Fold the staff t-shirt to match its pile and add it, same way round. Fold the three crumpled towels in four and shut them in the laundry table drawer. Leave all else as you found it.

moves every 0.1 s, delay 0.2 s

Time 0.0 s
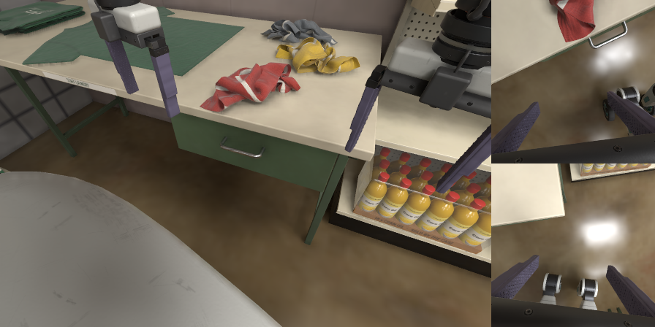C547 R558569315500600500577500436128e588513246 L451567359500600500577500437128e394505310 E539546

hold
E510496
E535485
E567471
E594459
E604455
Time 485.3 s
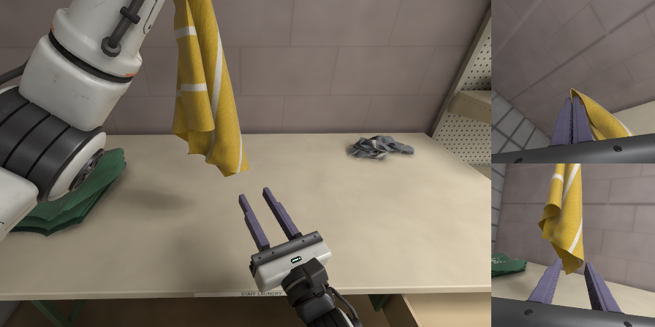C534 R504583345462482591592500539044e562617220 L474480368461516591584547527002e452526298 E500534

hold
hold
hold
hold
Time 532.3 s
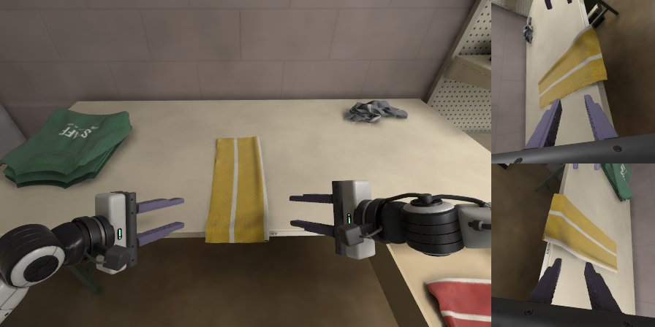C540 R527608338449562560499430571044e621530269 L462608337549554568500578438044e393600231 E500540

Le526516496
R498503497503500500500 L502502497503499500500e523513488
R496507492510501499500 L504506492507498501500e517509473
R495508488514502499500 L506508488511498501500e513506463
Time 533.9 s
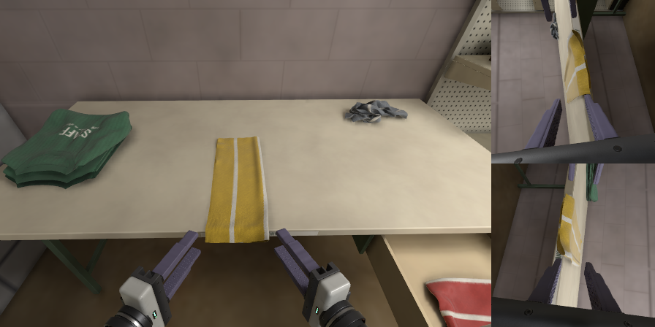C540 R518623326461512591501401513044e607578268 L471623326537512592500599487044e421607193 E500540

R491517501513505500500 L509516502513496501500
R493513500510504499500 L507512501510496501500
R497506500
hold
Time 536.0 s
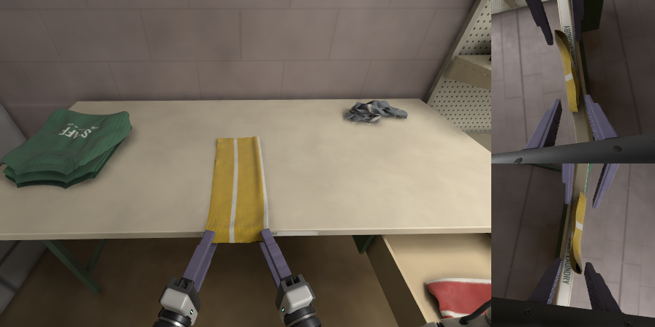C540 R511629335468492594500400491044e592589270 L479629334530492595500600509044e431612204 E500540

R500498500 L500497500
R500495500 L500495500
R500494500e500496504 L500495500
R500495500 L500495500
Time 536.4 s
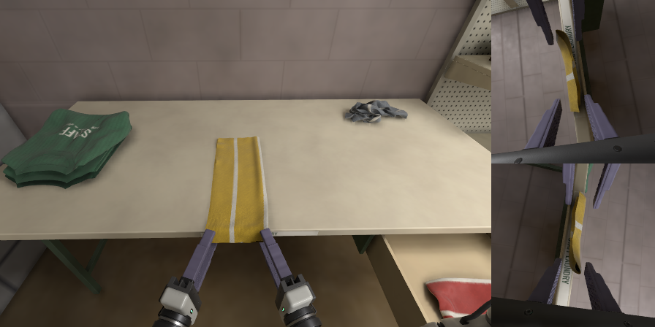C540 R511628335468492594500400491044e593589270 L478628334530491595500600509044e429612204 E500540

R499495500 L500495500
R500495500 L500495500
R500495500500501501500 L500495500
R500495500 L500495500499499500500
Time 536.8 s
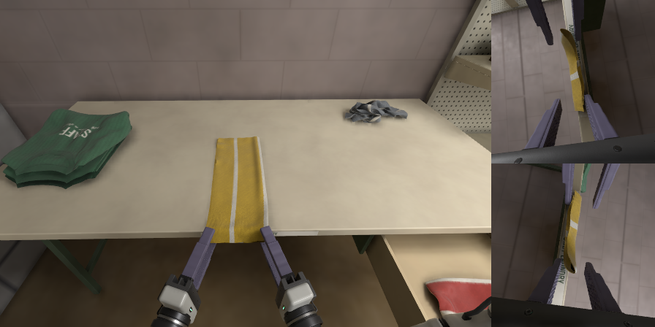C540 R511626335468492594500400491044e593587271 L478626334530492595500600509044e430612204 E500540

R500495500499500500500 L500495500
R501495501498500500500 L500495500498500500500
R500496501497500500500 L500496500
R499496500 L500495501498500500500
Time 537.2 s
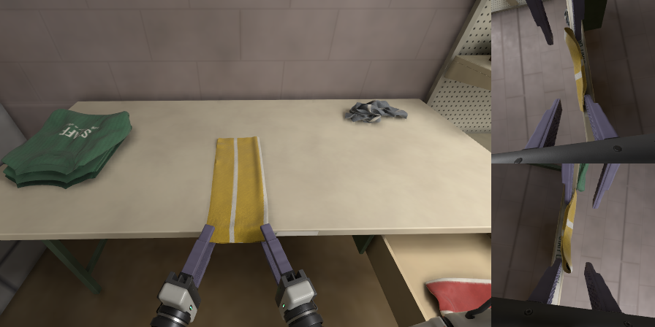C540 R511624335469493595500400493044e594586272 L479624334529494595500600507044e431612202 E500540

R500495500498500500500 L500496501497500500500
R500496501498500500500 L500496500
R500498501
hold
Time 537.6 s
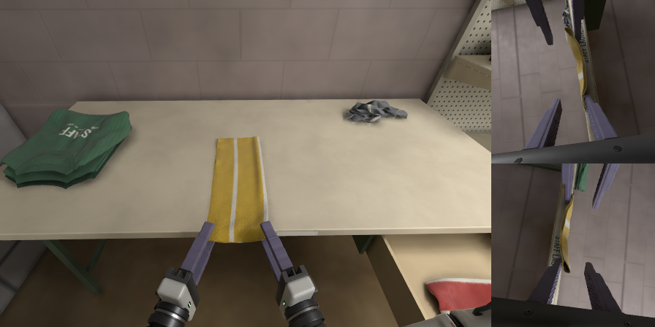C540 R511622335468497595500400497044e596585272 L479622335530497595500600503044e433611201 E500540

hold
R500500500500500500496 L500500500500500500496
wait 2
R500500500500500500496 L500500500500500500496
hold
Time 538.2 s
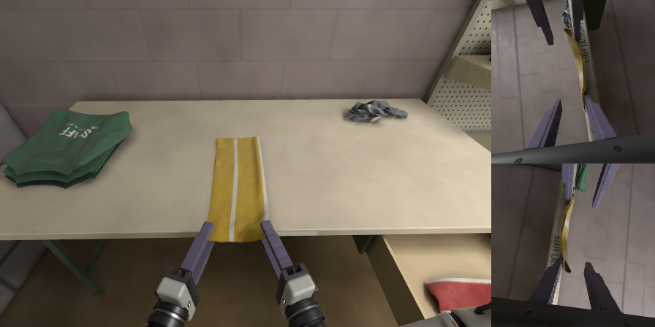C540 R511622335468497595500400497040e596585272 L478622335530497595500600503040e433611201 E500540

R500500500500500500496 L500500500500500500496
hold
R500500500500500500496 L500500500500500500496
hold
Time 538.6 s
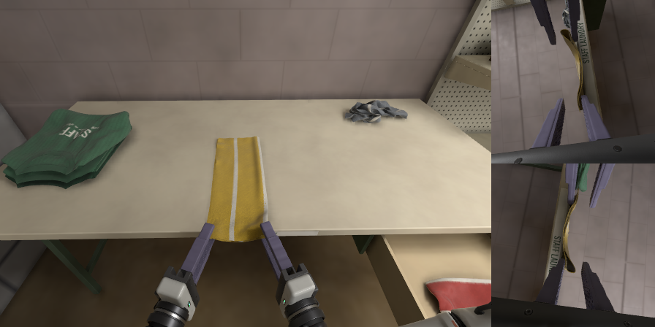C540 R511622335468497595500400497032e596585272 L478622335530497595500600503032e433611201 E500540

R500500500500500500496 L500500500500500500496
hold
R500500500500500500496 L500500500500500500496
hold
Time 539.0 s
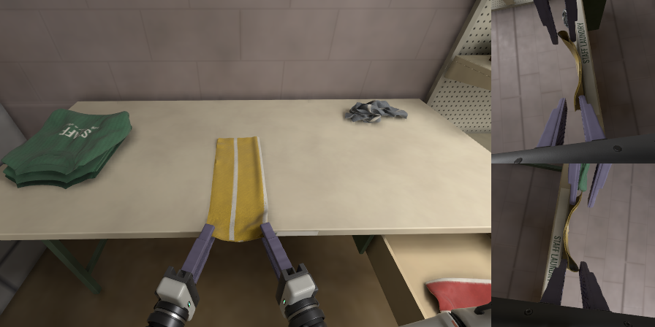C540 R511622335468497595500400497024e596585272 L478622335530497595500600503024e433611201 E500540

R500500500500500500496 L500500500500500500496
hold
R500500500500500500496 L500500500500500500496
hold
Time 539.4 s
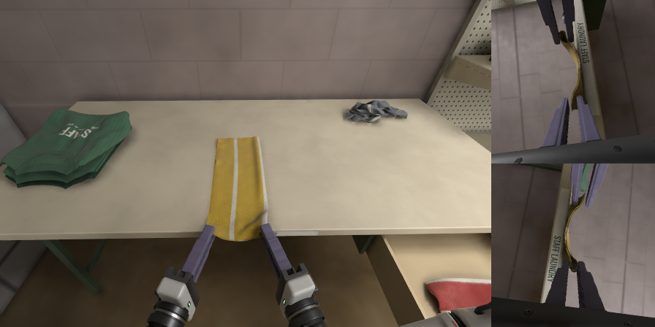C540 R511622335468497595500400497016e596585272 L478622335530497595500600503016e433611201 E500540

R500500500500500500496 L500500500500500500497
hold
L500500500500500500497
hold
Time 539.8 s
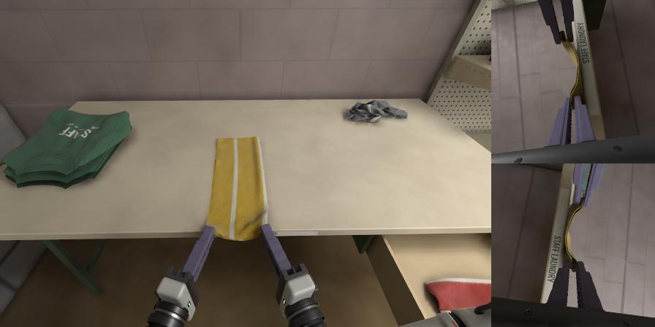C540 R511622335468497595500400497013e596585272 L478622335530497595500600503008e433611201 E500540

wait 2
R500501500 L500501500
R500502500 L500502500
R500502499 L500502500
R500502500 L500502500e496501502
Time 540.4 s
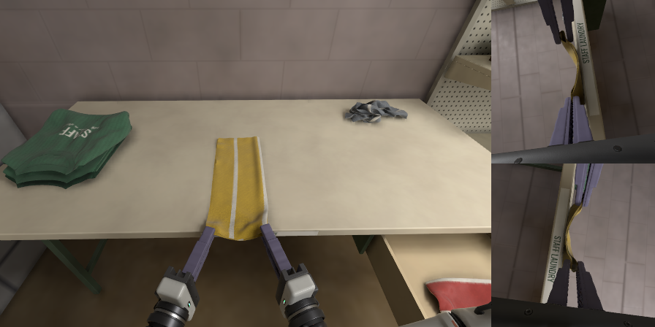C540 R511622335468497595500400497013e596585272 L478622334530497595500600503003e433611201 E500540

R500502500 L500502500
R500502500 L500502500
R500502500 L500502500
R500502500 L500502500
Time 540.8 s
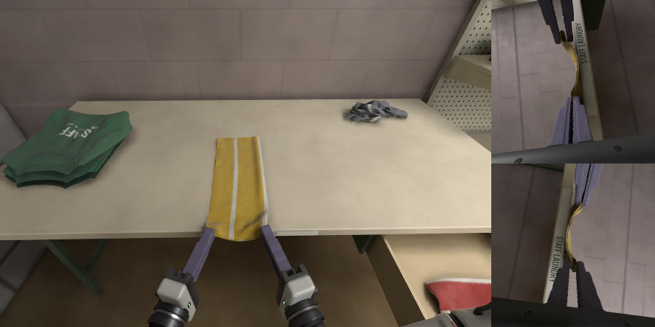C540 R511623335468497595500400497013e596585272 L478623334530497595500600504003e431612201 E500540

R500502500 L500502500
R500502500 L500502500
R500502500 L500502500
R500502500 L500502500
